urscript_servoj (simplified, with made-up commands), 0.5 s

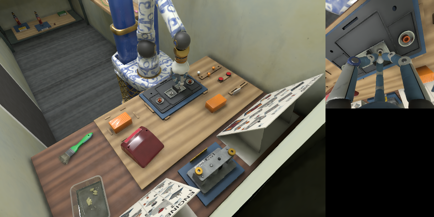R joints 49 -9 46 131 8 56 -38, 344 5 854, -1 0 -100, 87 50 0, 13, tips 0 -13 146, 13 7 146, -14 8 146. Torso joints 363. Base. Camera 878 -520 1574, -49 37 -79, 63 78 -2
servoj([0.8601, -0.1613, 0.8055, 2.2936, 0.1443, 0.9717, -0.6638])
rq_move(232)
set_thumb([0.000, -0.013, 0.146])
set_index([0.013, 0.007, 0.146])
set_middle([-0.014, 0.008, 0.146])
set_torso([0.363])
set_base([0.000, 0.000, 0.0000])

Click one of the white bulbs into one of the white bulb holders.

servoj([0.8505, -0.1699, 0.8018, 2.3405, 0.1582, 0.8969, -0.6719])
rq_move(255)
set_thumb([0.000, -0.006, 0.143])
set_index([0.003, 0.001, 0.141])
set_middle([-0.004, 0.002, 0.141])
